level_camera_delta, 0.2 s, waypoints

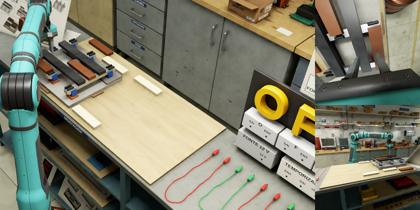R -438 1123 1604, 0 100 0, -71 0 -70, 46. Camera 2119, 3 66 75, 100 -5 0

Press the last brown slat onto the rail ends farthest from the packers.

R549495551500501500506
